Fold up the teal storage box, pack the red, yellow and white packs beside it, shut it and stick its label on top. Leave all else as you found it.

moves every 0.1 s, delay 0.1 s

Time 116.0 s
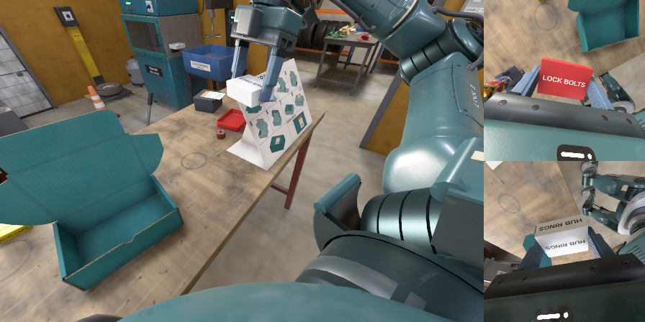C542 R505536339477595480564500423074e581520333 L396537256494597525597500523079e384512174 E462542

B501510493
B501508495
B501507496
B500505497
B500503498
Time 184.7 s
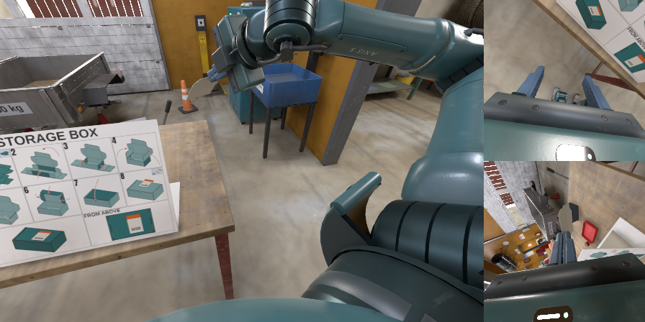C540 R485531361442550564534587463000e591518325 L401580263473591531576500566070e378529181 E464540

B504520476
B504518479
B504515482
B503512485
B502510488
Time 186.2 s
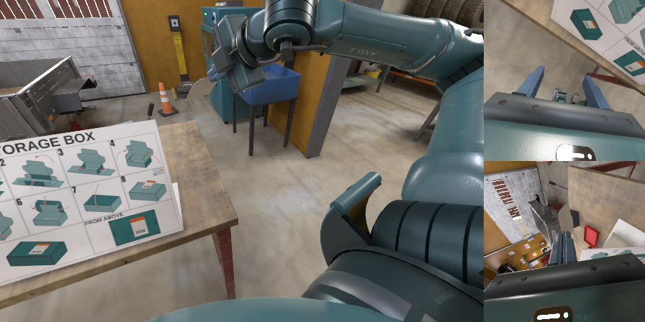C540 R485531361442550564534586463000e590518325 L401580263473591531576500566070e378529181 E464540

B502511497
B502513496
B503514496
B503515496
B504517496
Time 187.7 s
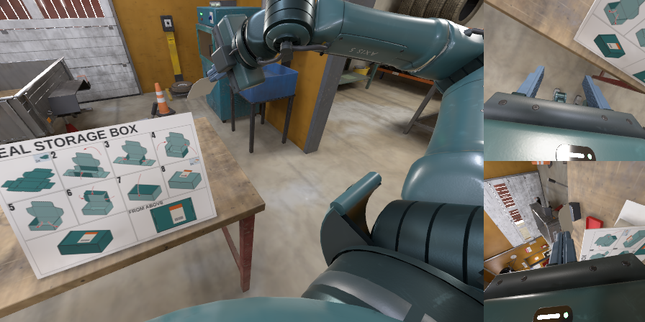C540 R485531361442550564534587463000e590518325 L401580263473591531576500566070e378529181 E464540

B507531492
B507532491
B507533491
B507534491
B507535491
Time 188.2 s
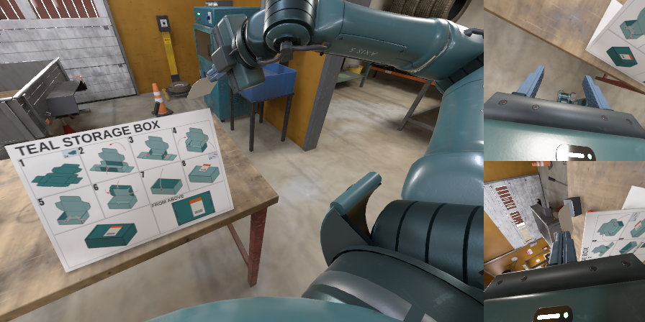C540 R485531361442550564533587463000e590518325 L401580263473591531576500566070e378529181 E464540

B507536490
B508537490
B508537490
B508538490
B508539489
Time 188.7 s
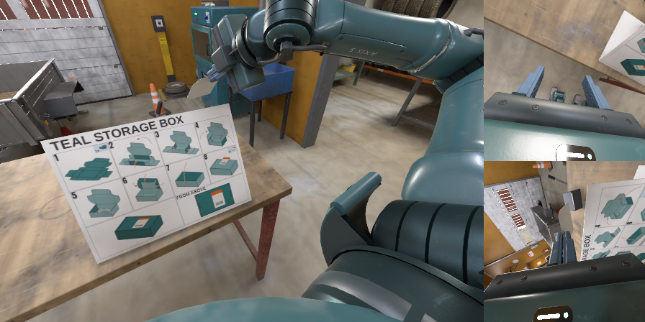C540 R485531361442550564534586463000e590518325 L401580263473591531576500566070e378529181 E464540

B508540489
B509540489
B509540489
B509541489
B508541489
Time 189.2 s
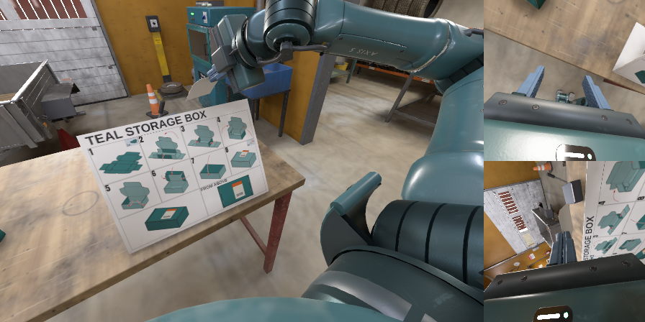C540 R485531361442550564533586463000e590518325 L401580263473591531576500566070e378529181 E464540

B509542489
B509542489
B509542489
B509542489
B509542488
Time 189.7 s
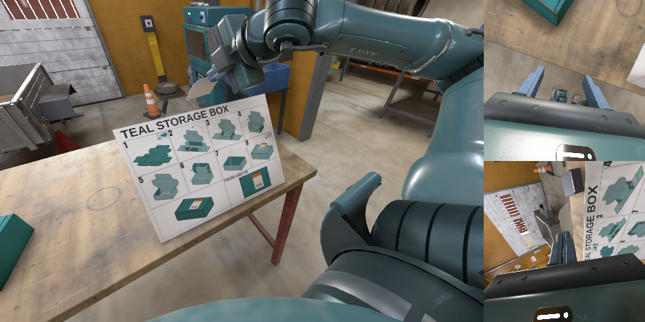C540 R485531361442550564534587463000e590518325 L401580263473591531576500566070e378529181 E464540

B509543488
B509542489
B509542489
B509542489
B509542488
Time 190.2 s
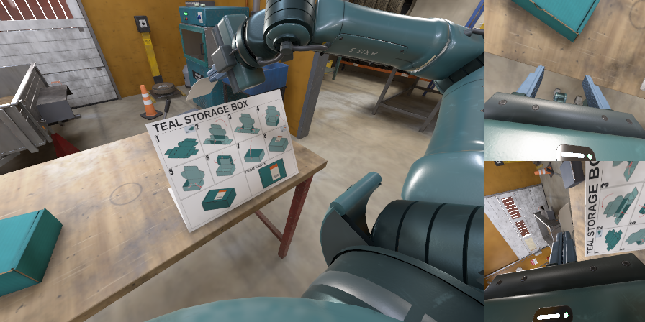C540 R485531361442550564533587463000e590518325 L401580263473591531576500566070e378529181 E464540

B509541489
B509541489
B509541489
B508541489
B508540489
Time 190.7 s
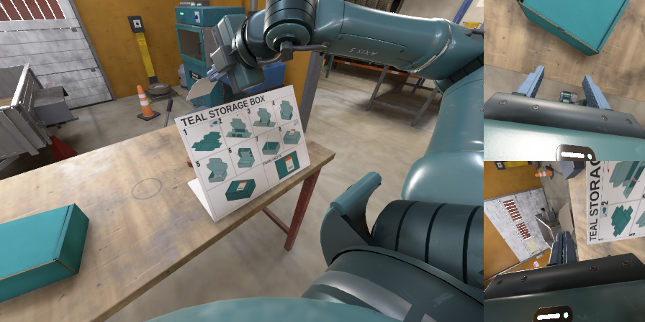C540 R485531361442550564534586463000e590518325 L401580263473591531576500566070e378529181 E464540

B508539489
B508538490
B508538490
B508537490
B508537490
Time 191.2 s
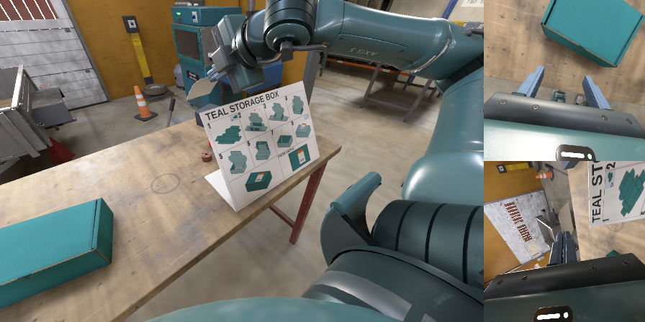C540 R485531361442550564534587463000e590518325 L401580263473591531576500566070e378529181 E464540

B508536490
B507535491
B507534491
R500500500 B507532491
B507531491
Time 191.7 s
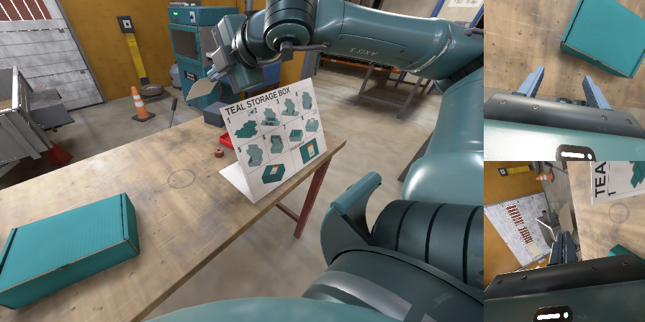C540 R485531361442550564534587463000e590518325 L401580263473591531576500566070e378529181 E464540

B506531492
B506530492
B506529492
B506527493
B505526493
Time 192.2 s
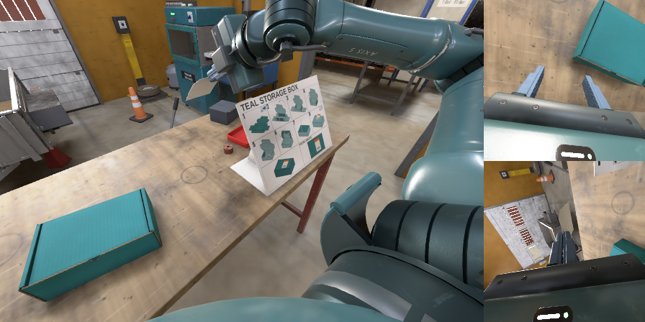C540 R485531361442550564534586463000e590518325 L401580263473591531576500566070e378529181 E464540

B505524494
B505523494
B505522494
B504521494
B504520495
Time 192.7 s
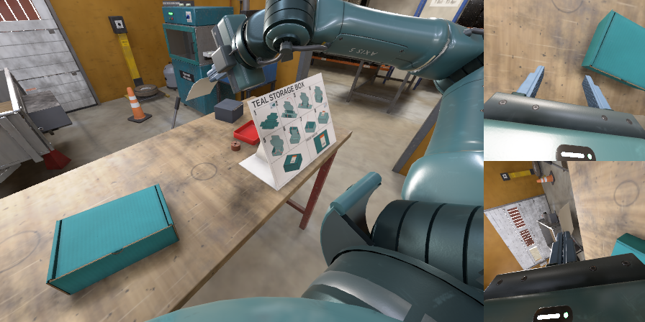C540 R485531361442550564534586463000e590518325 L401580263473591531576500566070e378529181 E464540

B504518495
B504516495
B503515496
B502514497
B502512497
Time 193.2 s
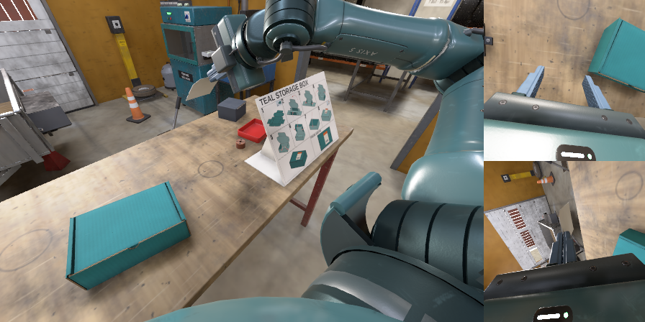C540 R485531361442550564534586463000e590518325 L401580263473591531576500566070e378529181 E464540

B502510497
B502509497
B502507498
B501506499
B501504499
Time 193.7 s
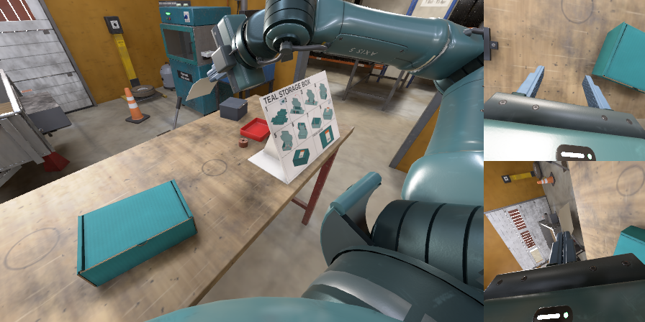C540 R485531361442550564534586463000e590518325 L401580263473591531576500566070e378529181 E464540

B501503499
hold
hold
hold
E502500
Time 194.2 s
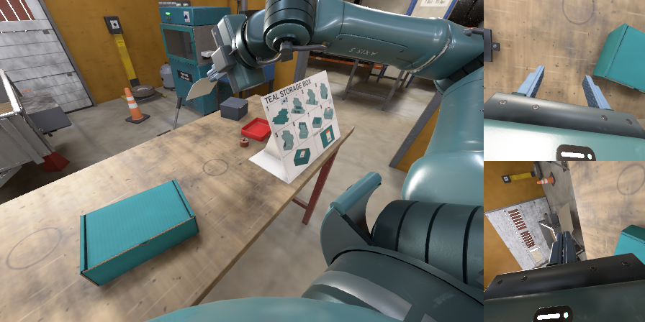C540 R485531361442550564534587463000e590518325 L401580263473591531576500566070e378529181 E464540

E519500
E548500
E582500
E608500
E616500
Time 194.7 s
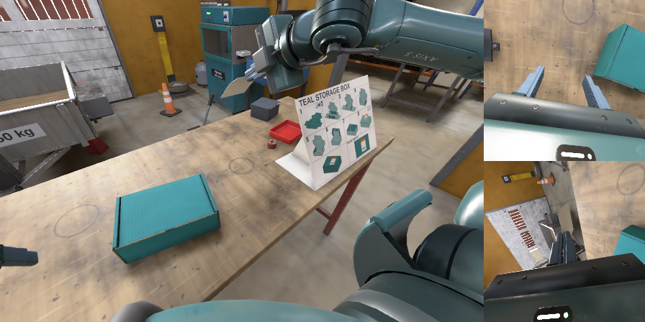C540 R522531361462550577522586455000e613518298 L414580289483591537591500543070e370529216 E480540

E604500
E574500
hold
hold
hold
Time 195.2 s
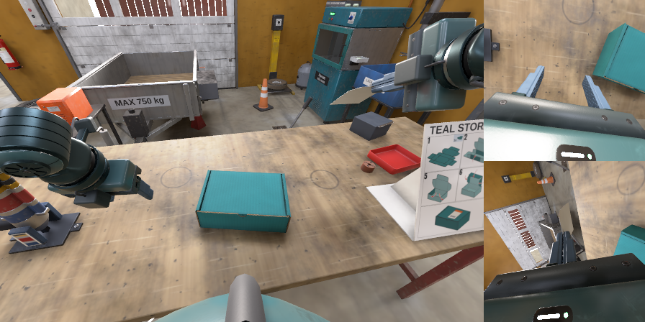C540 R570531344493550586504586450000e631518251 L443580317498591541600500506070e375529266 E502540

hold
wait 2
R497502499
R482512496500501500500
R466522493500503500500
R457527492500503500500
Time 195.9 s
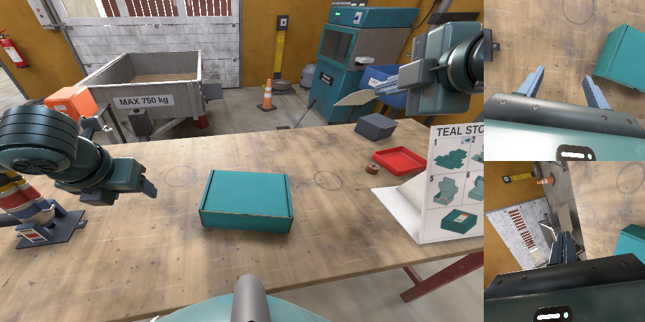C540 R565534342495550586503586450000e629515255 L444580317498591541600500505070e375529267 E502540

R456528492500503500500e475477537
R457529491500503500500e468477541
R457529490500504500500e461479545
R457529491500504500500e455484547
R456528491500503500500e449488546
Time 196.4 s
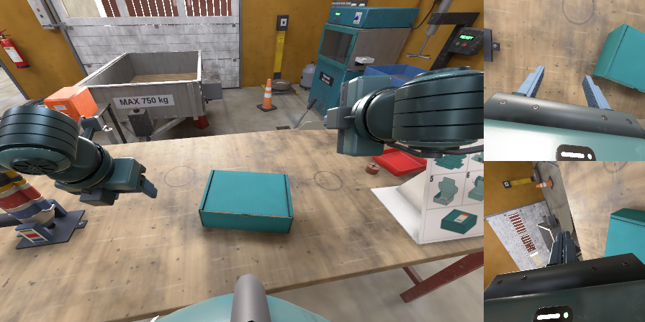C540 R542549338501550586500587450000e611504277 L444580317498591541600500505070e375529267 E502540

R457528491500503501500e445494544
R457528491500503501500e442500541
R457528492500503500500e439506537
R458529492500503500500e440512531
R466535495500502500500e448518525
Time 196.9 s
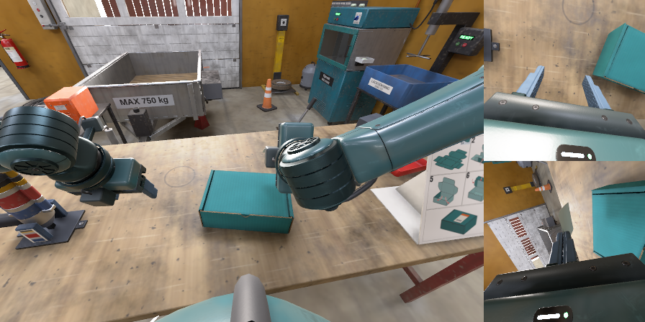C540 R520564333506550586497586450000e580505298 L444580317498591541600500505070e375529267 E502540

R477538499500501500500e460524519
R489526501
hold
R500501499500500500500
hold
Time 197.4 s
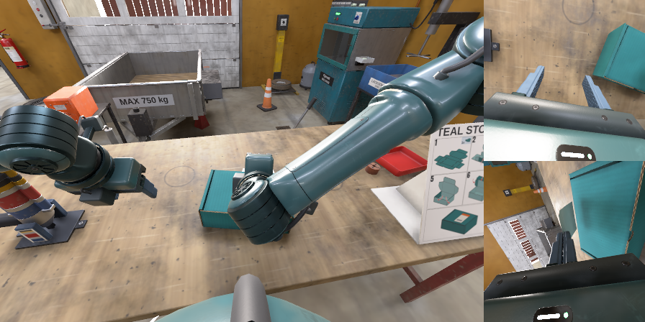C540 R511576333507550586496587450000e569512303 L444580317498591541600500505070e375529267 E502540

R500500500
hold
hold
hold
R501499500
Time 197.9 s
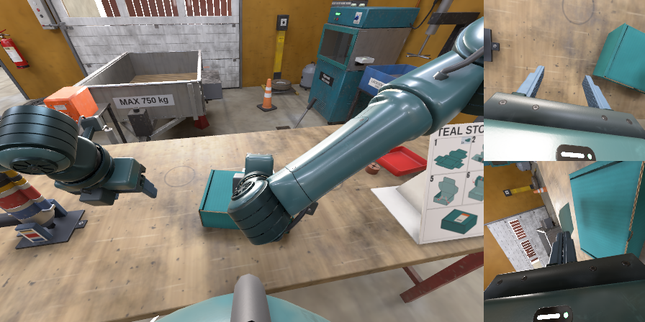C540 R511576333508550586496587450000e569512303 L444580317498591541600500505070e375529267 E502540

hold
hold
hold
R500510502
R500519504
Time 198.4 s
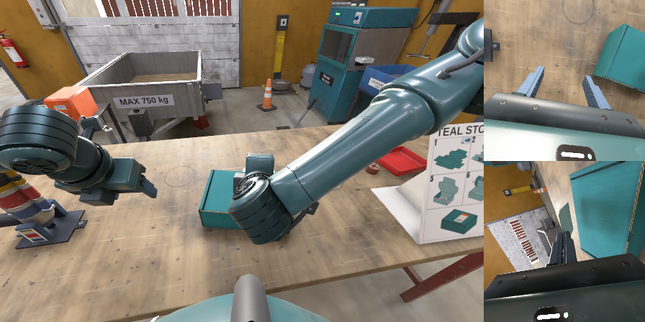C540 R511576333508550586496587450000e569512304 L444580317498591541600500505070e375529267 E502540

R500518504
R500513501
R500510496
R500511492
R499512491
